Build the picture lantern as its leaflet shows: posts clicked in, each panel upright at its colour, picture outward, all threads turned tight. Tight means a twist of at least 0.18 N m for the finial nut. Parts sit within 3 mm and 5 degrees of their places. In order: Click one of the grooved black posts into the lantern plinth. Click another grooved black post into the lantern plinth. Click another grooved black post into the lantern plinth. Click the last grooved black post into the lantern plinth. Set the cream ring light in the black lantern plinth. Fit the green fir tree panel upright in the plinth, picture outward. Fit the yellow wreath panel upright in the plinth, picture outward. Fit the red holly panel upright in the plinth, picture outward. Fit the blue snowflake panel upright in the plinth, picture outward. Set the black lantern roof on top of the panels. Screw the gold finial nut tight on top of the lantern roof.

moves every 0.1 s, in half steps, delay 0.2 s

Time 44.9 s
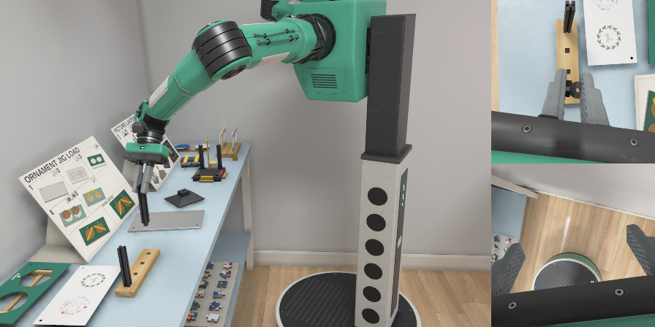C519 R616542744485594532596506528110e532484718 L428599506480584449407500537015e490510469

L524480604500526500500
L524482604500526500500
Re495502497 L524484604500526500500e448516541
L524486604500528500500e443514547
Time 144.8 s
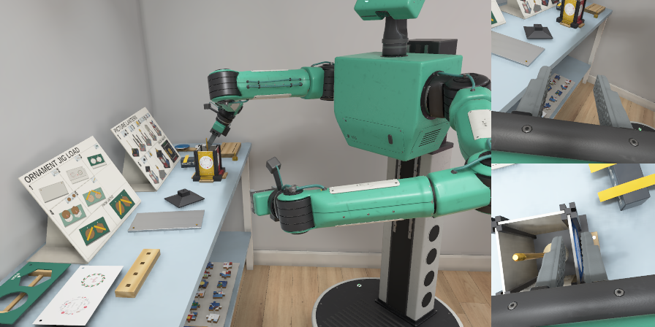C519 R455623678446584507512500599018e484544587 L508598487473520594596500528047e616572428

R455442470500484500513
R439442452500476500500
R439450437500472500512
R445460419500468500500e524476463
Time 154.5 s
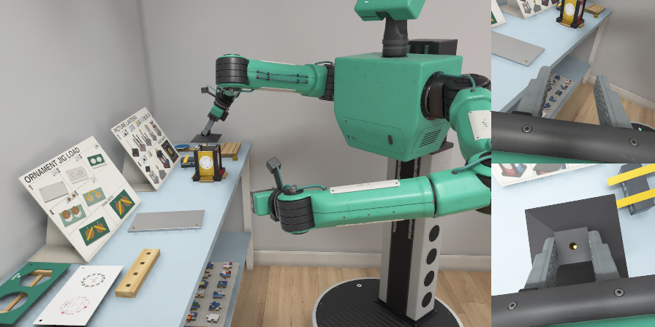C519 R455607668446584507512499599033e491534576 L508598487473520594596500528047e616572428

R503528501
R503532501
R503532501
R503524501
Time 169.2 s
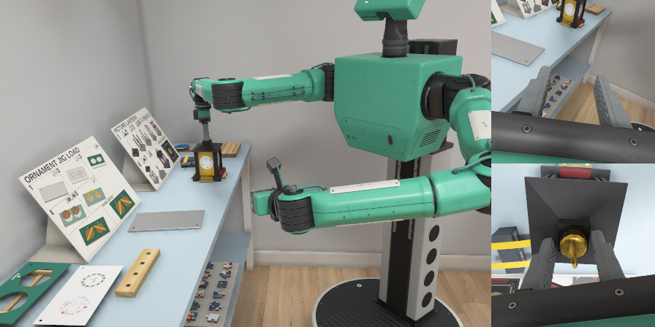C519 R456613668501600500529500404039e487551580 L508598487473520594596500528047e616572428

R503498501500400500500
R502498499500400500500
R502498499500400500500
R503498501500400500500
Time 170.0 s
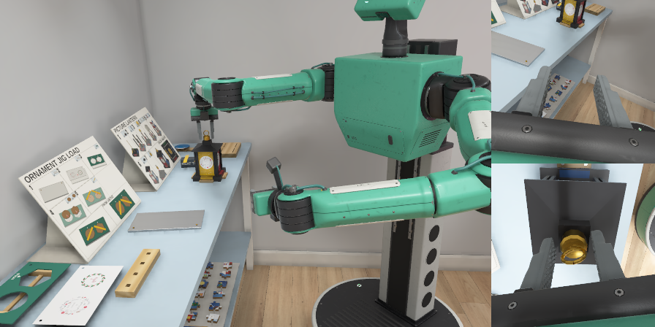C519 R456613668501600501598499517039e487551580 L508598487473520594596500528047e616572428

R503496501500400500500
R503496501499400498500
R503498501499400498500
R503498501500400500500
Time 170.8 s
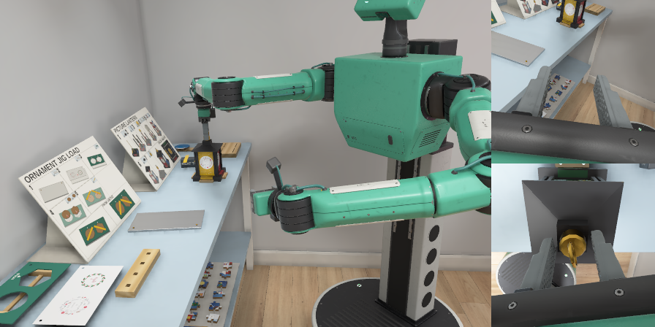C519 R456613668501600501484500599039e487550580 L508598487473520594596500528047e616572428

R503498501499400498500
R501498502499404498500
R500498500500426500500
R502498499500450500500
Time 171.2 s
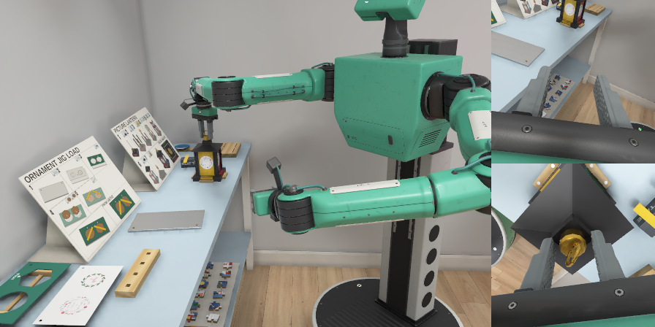C519 R456613668501600500415501552039e487550581 L508598487473520594596500528047e616572428

R503498501500476500500
R503498501498494501500
hold
R503498501500500500461
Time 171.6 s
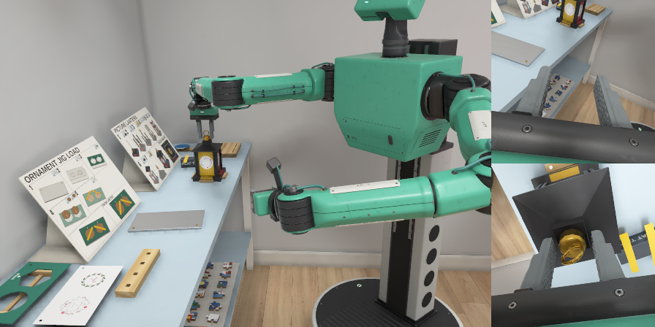C519 R456613668501600501403501523039e487550581 L508598487473520594596500528047e616572428

hold
R502498499
hold
hold
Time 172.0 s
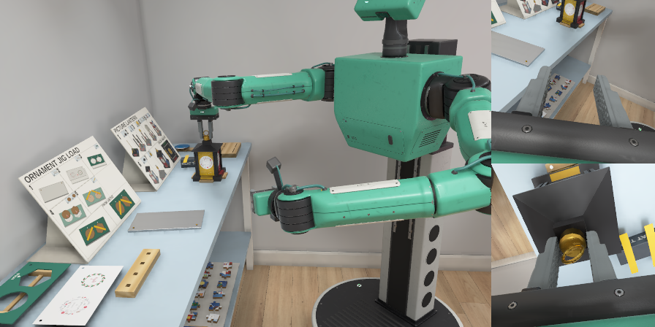C519 R456613668501600500403501522027e486549581 L508598487473520594596500528047e616572428

hold
R502498499500544500500
R502498499500586500500
R503498501500600500500
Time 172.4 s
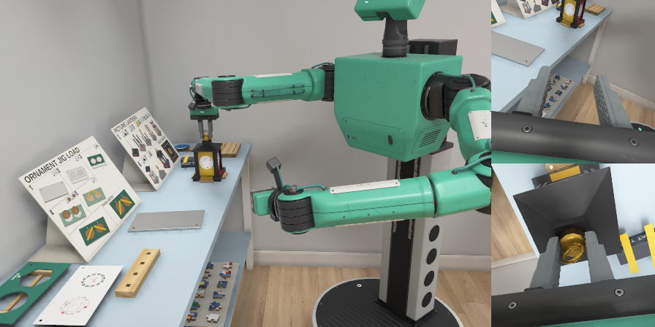C519 R456613668501600500407501536026e487550581 L508598487473520594596500528047e616572428

R503498501500600500500
R503498501500600500500
R503498501501602502500
R501498502501600502500
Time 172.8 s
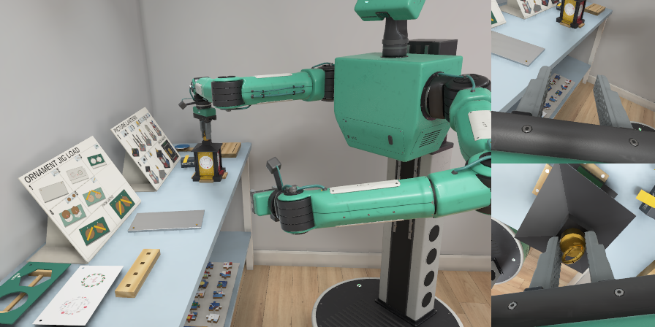C519 R456613668501600500449501586026e486550581 L508598487473520594596500528047e616573428

R501498502500600500500
R503498501500600500500
R503498501501600502500
R503498501501600502500
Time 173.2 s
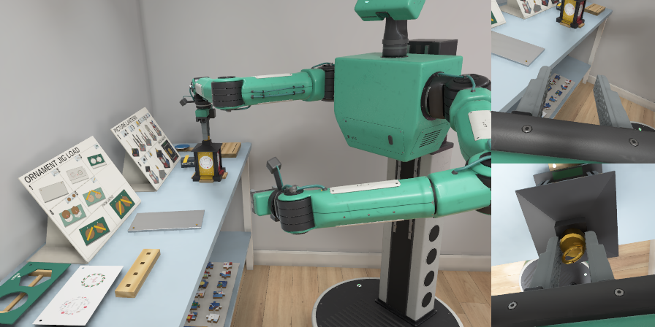C519 R456613668501600500533500594026e486550581 L508598487473520594596500528047e616572428

R503498501500602500500
R503498501500600500500
R503498501500600500500
R503498501500600500500
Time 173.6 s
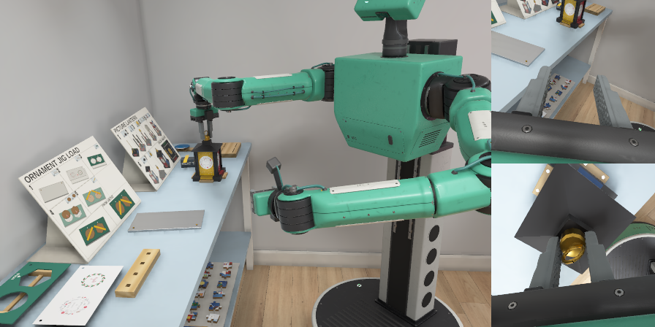C519 R456613668501600500585499553026e486551581 L508598487473520594596500528047e616572428

R503498501500600500500
R503498501500602500500
R503498501500602500500
R503498501500600500500
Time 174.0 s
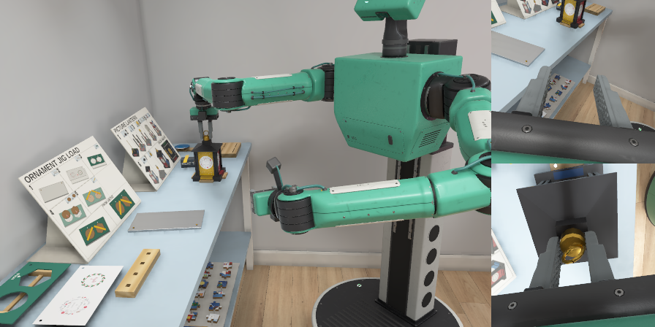C519 R456613668501600500598499479026e486551581 L508598487473520594596500528047e616572428

R503498501500598500500
R503498501500600500500
R503498501502602499500
R503498501502600499500
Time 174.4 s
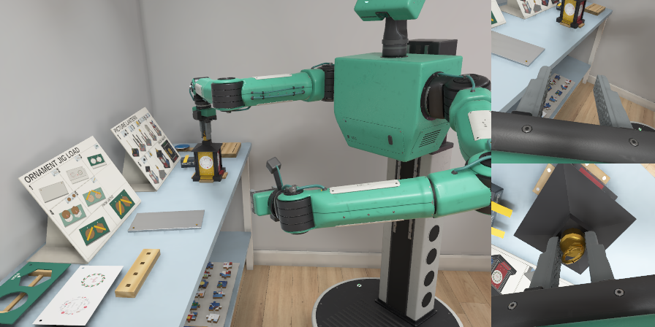C519 R456613668501600500555499417026e486551581 L508598487473520594596500528047e616572428

R503498501501600502500
R502498499501600502500
R502498499500600500500
R502498499500600500500
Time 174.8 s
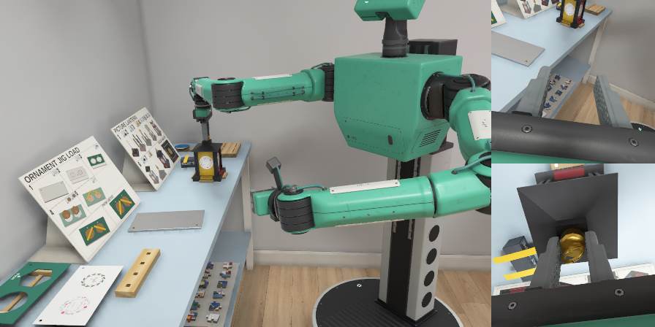C519 R456613668501600500480500402026e486551581 L508598487473520594596500528047e616572428

R503498501500596500500
R503498501500574500500
R503498501502548499500
R502498499502524499500
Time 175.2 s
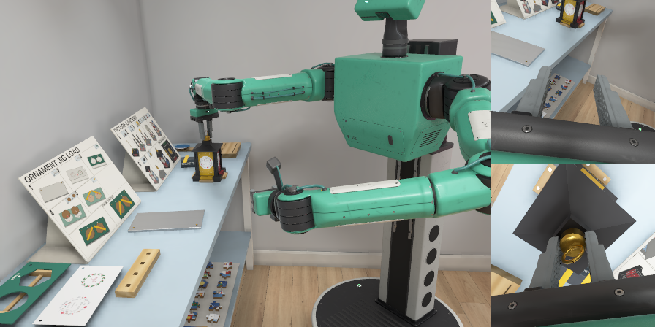C519 R456613668501600500420501440026e486552581 L508598487473520594596500528047e616572428

R502498499500508500513
hold
hold
R503498501
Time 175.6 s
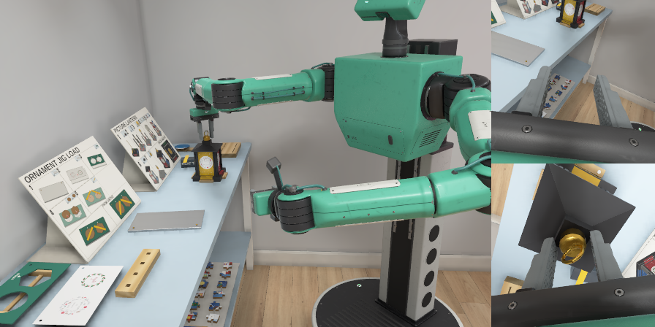C519 R456613668501600500411501454039e486552581 L508598487473520594596500528047e616572428

R503498501500492500500
R503498501500456500500
R503498501500416500500
R502498499500398500500
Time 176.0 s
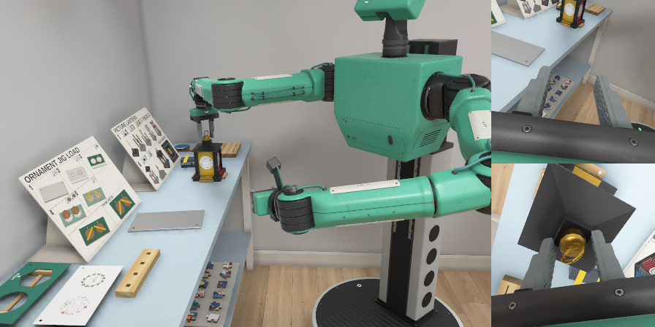C519 R456613668501600500415501448039e486552581 L508598487473520594596500528047e616572428

R502498499500394500500
R503498501500396500500
R503498501500394500500
R503498501500394500500
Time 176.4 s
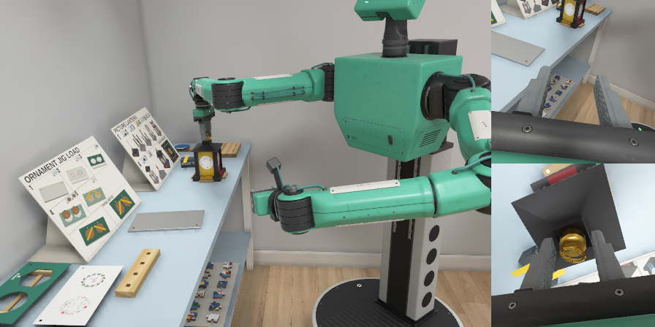C519 R456613668501600500476500403039e486551581 L508598487473520594596500528047e616572428

R502498499500394500500
R502498499500396500500
R503498501500396500500
R503498501500396500500
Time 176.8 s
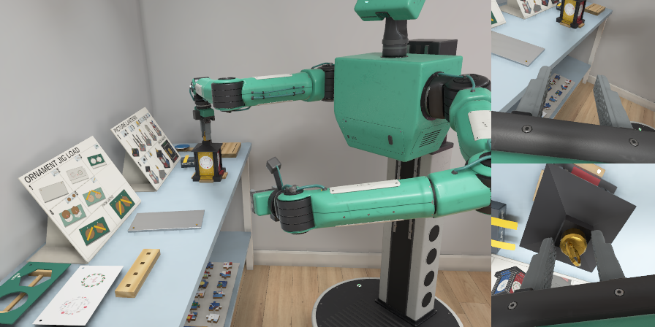C519 R456613668501600500554500416039e487551581 L508598487473520594596500528047e616572428

R503498501500394500500
R503498501500394500500
R503498501500396500500
R502498499500396500500
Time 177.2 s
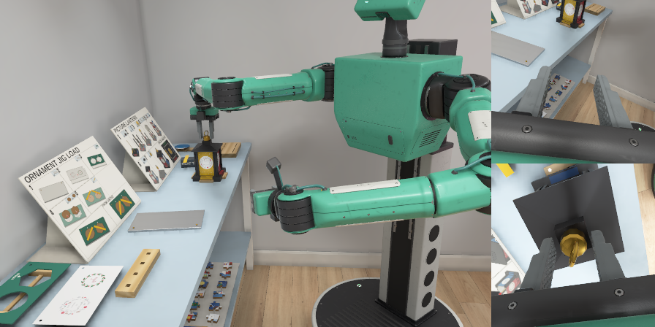C519 R456613668501600500598499481039e486551581 L508598487473520594596500528047e616572428

R502498499500396500500
R503498501500396500500
R503498501500396500500e500510500
R503498501500394500500
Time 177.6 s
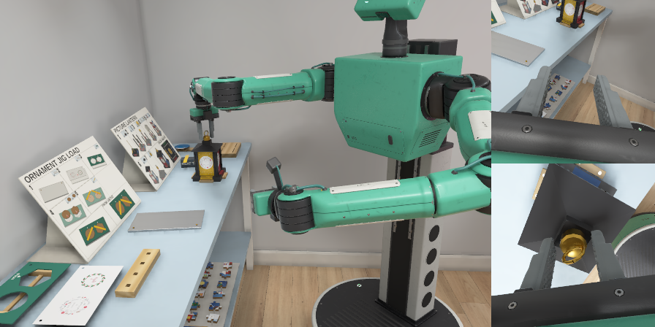C519 R456613668501600500582499557039e487550581 L508598487473520594596500528047e616572428

R502500499500394500500
R502498499500396500500
R503498501500396500500
R503498501500396500500
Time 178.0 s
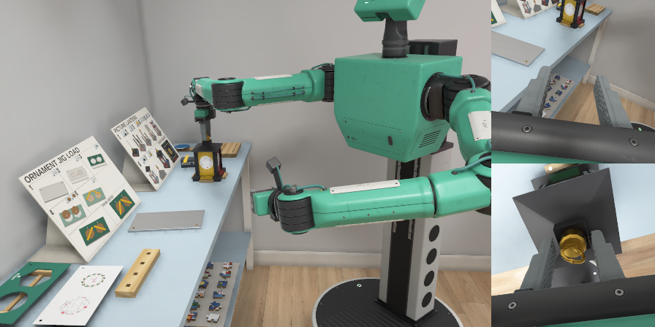C519 R456613668501600500515500599039e487551581 L508598487473520594596500528047e616573428

R503498501500396500500
R500498500500396500500
R502498499500398500500
R503498501499420498500
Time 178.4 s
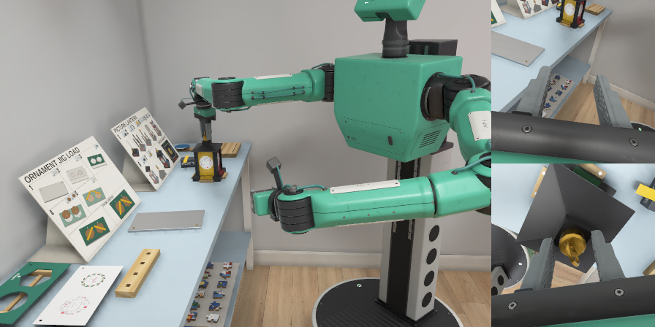C519 R456613668501600500431500573039e487551580 L508598487473520594596500528047e616573428

R503498501499450498500
R503498501500476500500
hold
R502498499
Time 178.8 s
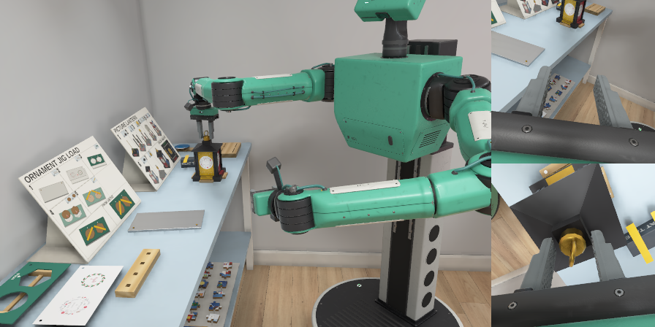C519 R456613668501600500407501538039e487551581 L508598487473520594596500528047e616573428

R502498499498500501461
hold
R503498501500500500500
hold
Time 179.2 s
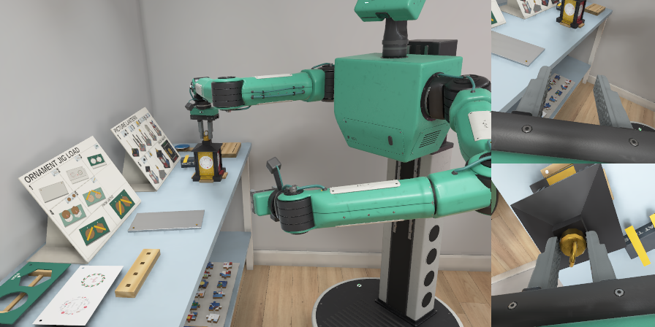C519 R456613668501600500407501537026e486550581 L508598487473520594596500528047e616573428

hold
hold
R501498502500546500500
R501500502500590500500
R503500501501604502500
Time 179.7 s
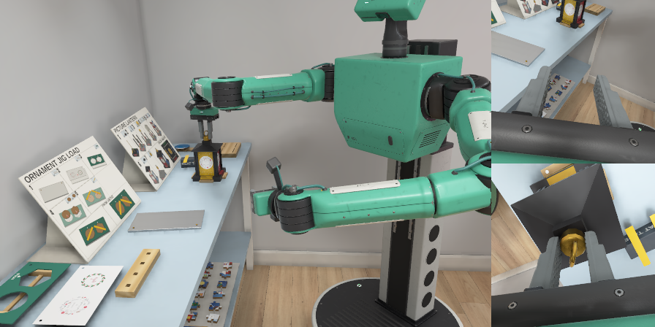C519 R456613668501600500409501541026e486550581 L508598487473520594596500528047e616573428

R503500501501604502500
R503500501500606500500
R503498501500606500500
R503500501500606500500
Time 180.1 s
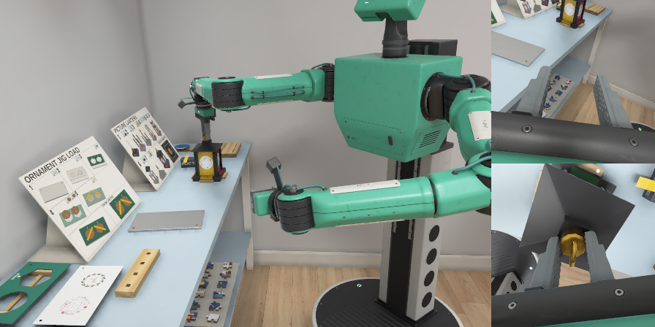C519 R456613668501600500476500597026e486551581 L508598487473520594596500528047e616573428

R503500501500604500500
R503500501500604500500
R503498501502604499500
R503498501502606499500
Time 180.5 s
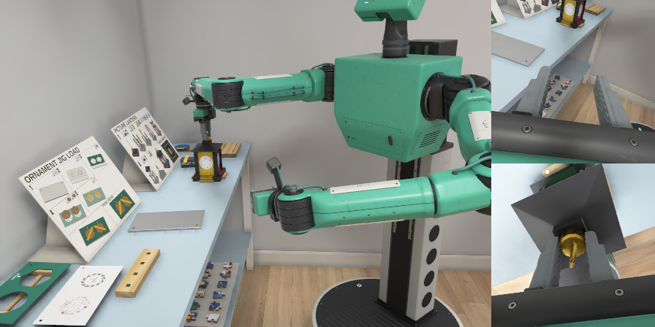C519 R456613668501600500553500585026e486551581 L508598487473520594596500528047e616573428

R503500501500606500500
R503498501500606500500
R503498501502604499500
R503498501502604499500
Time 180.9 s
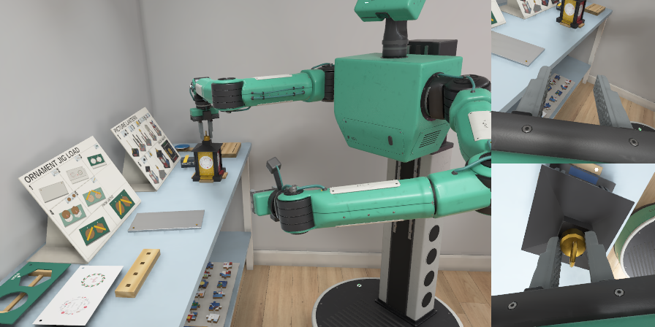C519 R456613668501600500598499519026e486551581 L508598487473520594596500528047e616573428

R503498501500606500500
R502500499501606502500
R502500499501604502500
R502498499501606502500
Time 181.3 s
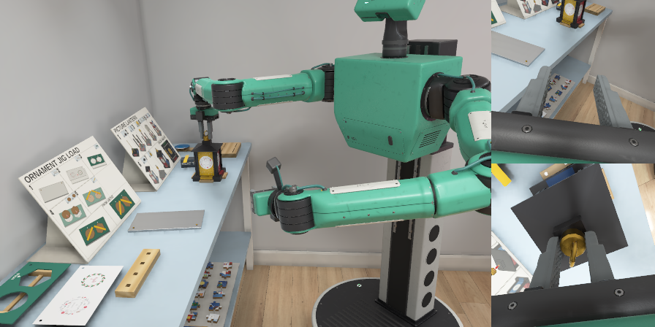C519 R456613668501600500587499451026e487552581 L508598487473520594596500528047e616573428

R502498499500606500500
R503498501500606500500
R503498501501606502500
R501498502501604502500
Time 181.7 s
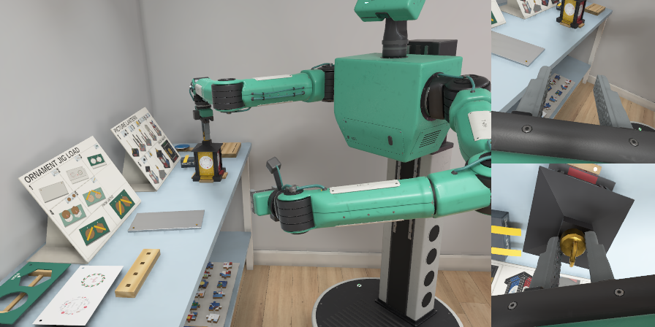C519 R456613668502600500524500403026e487552581 L508598487473520594596500528047e616573428

R501498502500606500500
R503498501500606500500
R503500501501600502500
R500498500500578500500
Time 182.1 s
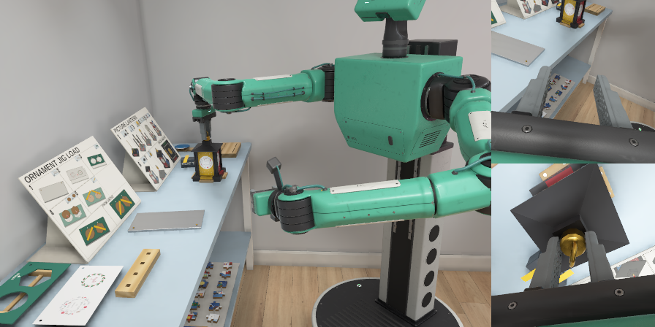C519 R456613668501600500439501421026e486552581 L508598487473520594596500528047e616573428

R500498500500550500500
R503500501500524500500
R503500501500506500513
hold
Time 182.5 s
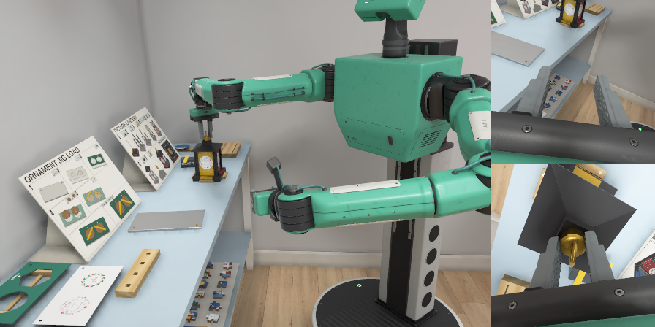C519 R456613668501600500412501453026e486552581 L508598487473520594596500528047e616573428

R503498501500500500500
hold
R502498499500494500500
R502498499500458500500
R502498499500418500500
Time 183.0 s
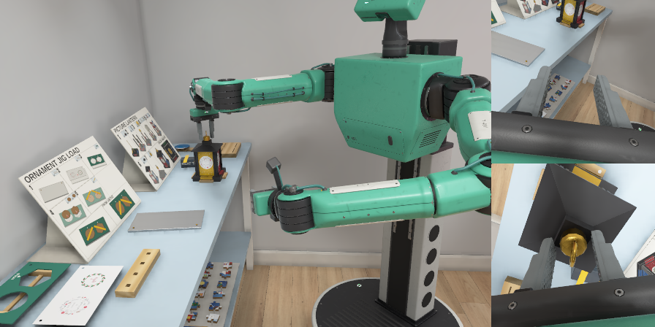C519 R456613668501600500412501453039e486552581 L508598487473520594596500528047e616573428

R503498501500402500500
R503498501500400500500
R503498501500400500500
R502498499500400500500
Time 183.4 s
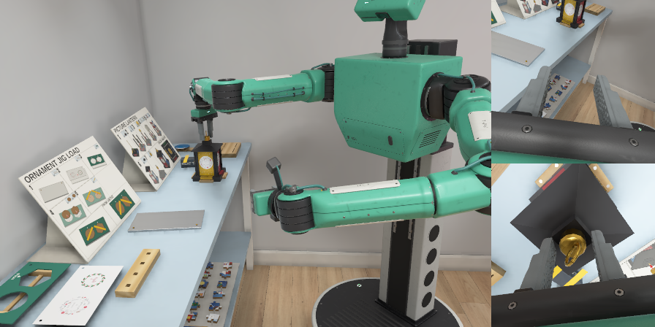C519 R456613668501600500454501411039e486552581 L508598487473520594596500528047e616573428

R502498499500402500500
R503498501500400500500
R503498501500400500500
R503498501500400500500
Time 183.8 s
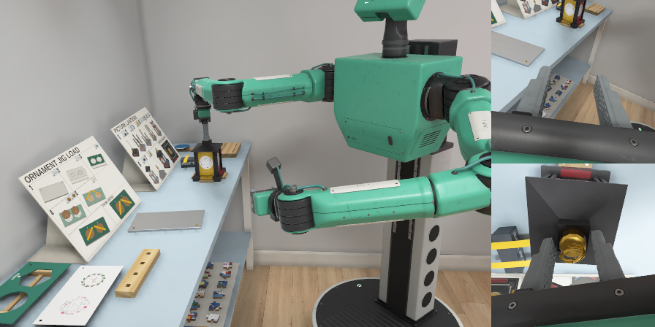C519 R456613668501600500529500404039e487552580 L508598487473520594596500528047e616573428

R502498499500400500500
R502498499500400500500
R503498501500400500500
R503498501500400500500
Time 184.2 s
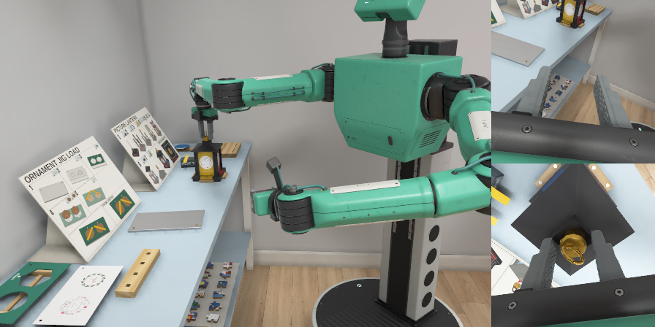C519 R456613668501600500588499452039e487551580 L508598487473520594596500528047e616573428

R503498501500400500500
R503498501500400500500
R501498502500400500500
R500498500500400500500
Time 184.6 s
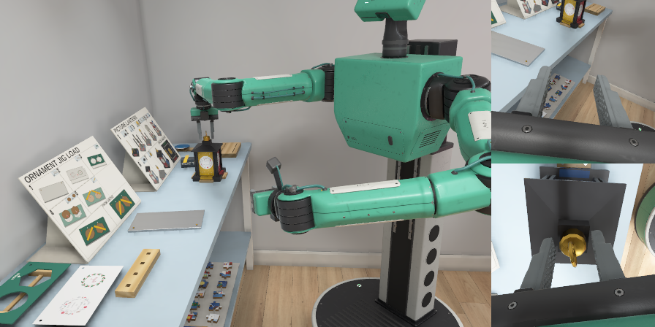C519 R456613668501600500596499527039e486551581 L508598487473520594596500528047e616573428

R502498499500400500500
R503498501500400500500
R503498501500400500500
R503498501500398500500
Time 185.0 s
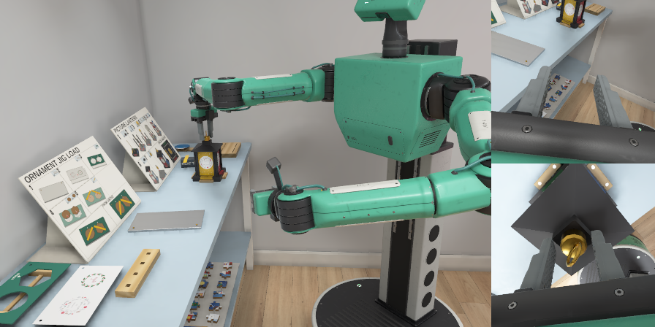C519 R456613668501600500558499581039e486551581 L508598487473520594596500528047e616573428

R503498501500400500500
R502498499500400500500
R502498499500400500500
R503498501500400500500e500506500
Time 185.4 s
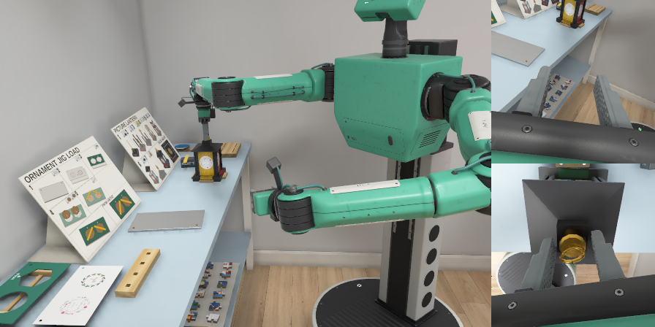C519 R456613668501600500475500597039e487550581 L508598487473520594596500528047e616573428

R503500501500400500500
R503500501500404500500
R502498499500426500500
R502498499499452498500
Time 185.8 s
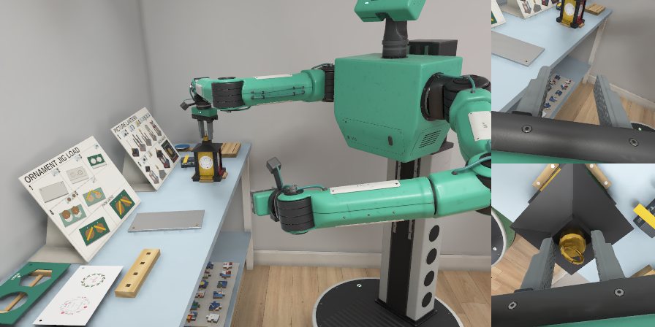C519 R456614668501600500415500552039e487551581 L508598487473520594596500528047e616573428

R502498499499476498500
R503498501500492500500
hold
R503498501500500500461
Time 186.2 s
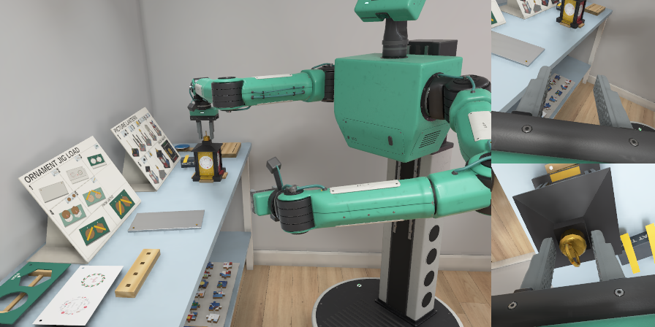C519 R456614668501600500403501523039e487551581 L508598487473520594596500528047e616573428

hold
hold
hold
hold
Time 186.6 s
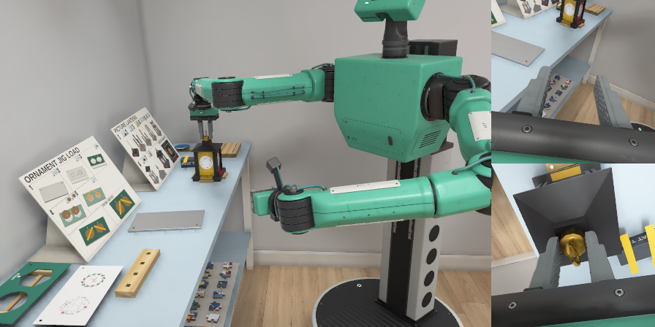C519 R456613668501600500403501522026e486551581 L508598487473520594596500528047e616573428

hold
R500498500500544500500
R500498500501586502500
R503498501501600502500
R501498502501600502500
R501498502501600502500
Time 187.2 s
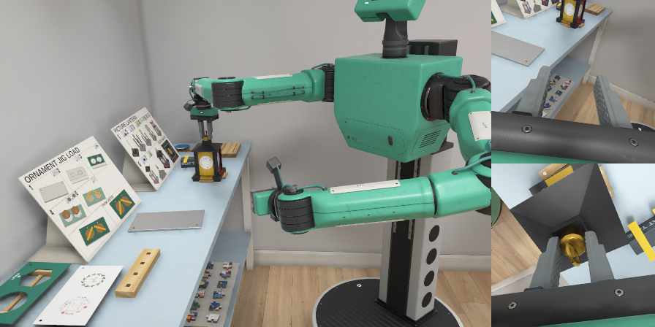C519 R456614668501600500420501560026e486551581 L508598487473520594596500528047e616573428

R501498502501600502500
R501498502501600502500
R501498502503600501500
R501498502503600501500
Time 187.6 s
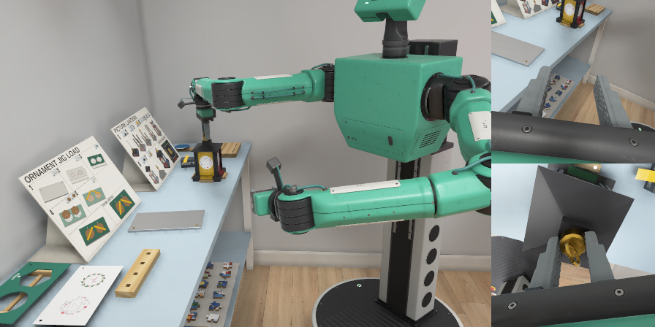C519 R456614668501600500476501597026e486551581 L508598487473520594596500528047e616573428

R503498501503600501500
R503498501503600501500
R503498501502602499500
R503498501500602500500
